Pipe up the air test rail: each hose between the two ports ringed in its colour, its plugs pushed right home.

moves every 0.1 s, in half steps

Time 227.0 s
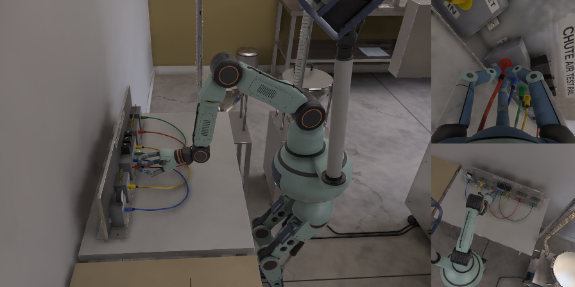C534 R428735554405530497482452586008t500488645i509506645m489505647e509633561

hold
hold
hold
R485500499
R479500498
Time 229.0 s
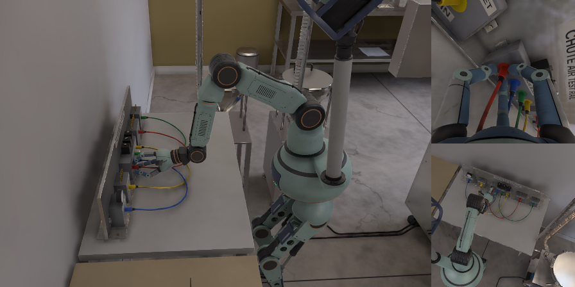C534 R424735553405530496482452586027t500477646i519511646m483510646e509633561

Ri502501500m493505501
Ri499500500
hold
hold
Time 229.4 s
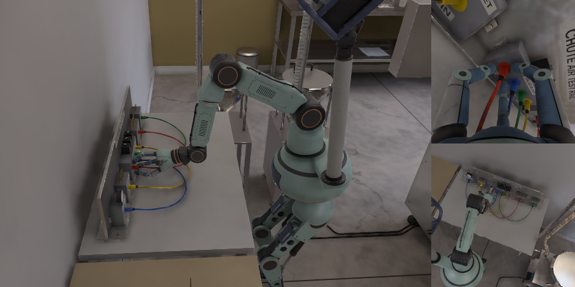C534 R425735554405530496482452586033t500476647i520512647m477513646e509633561

R511480502500500498500m499501501
R521460502499500496500m500501501
R536438504501500494500
R548426506502498489500m502499500
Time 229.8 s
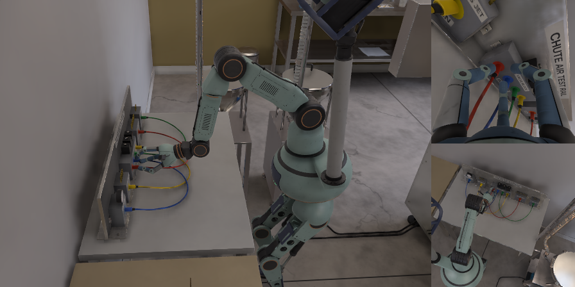C534 R429727554405532496480452586033t500476647i520512647m477514647e515625562

R562424505501498485500m503498500
R571432505501498485500m503498499
R577436506501498485500
R579438507500496484500
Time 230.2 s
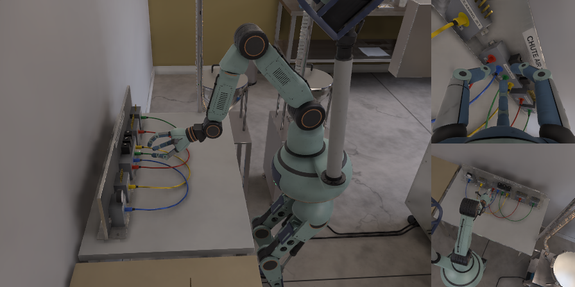C534 R444713555409542495474454585031t500476647i520512647m480512647e533606565

R579438507500496484500m500499500
R575442506501498485500
R562454505501498487500
R544468503500498490500
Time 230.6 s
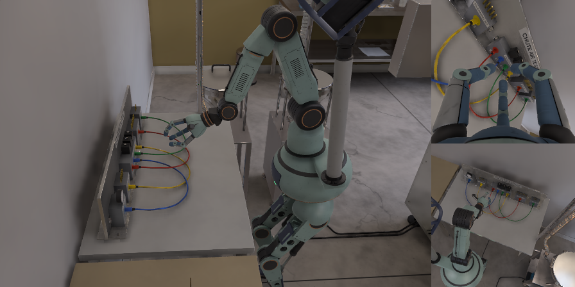C534 R460701557414551493468457584031t500476647i520512647m480511647e554593570

R523482501
hold
hold
hold
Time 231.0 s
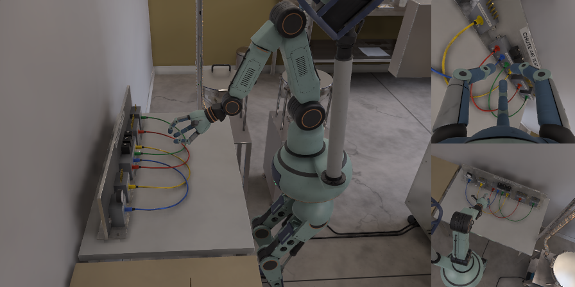C534 R463699557415553493466458584031t500476647i520512647m480511647e560591571

R500498500
hold
R500500500
hold
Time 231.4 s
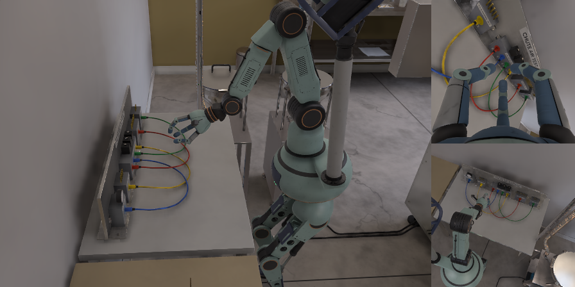C534 R463698557415553493466458584031t500476647i520512647m480511647e560591571

hold
hold
hold
hold
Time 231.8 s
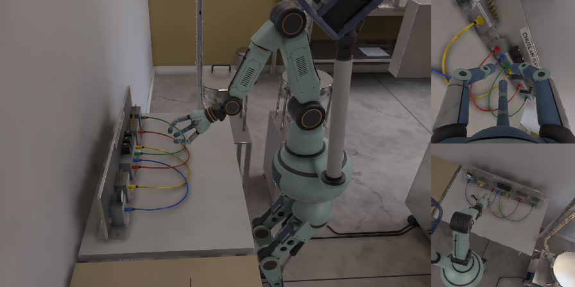C534 R463699557415553493466458584031t500476647i520512647m480511647e560591571

hold
hold
hold
hold
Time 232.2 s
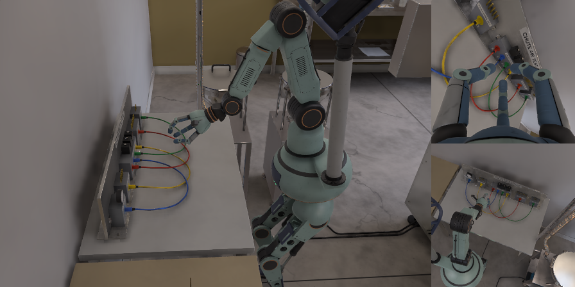C534 R463699557415553493466458584031t500476647i520512647m480511647e560591571

done
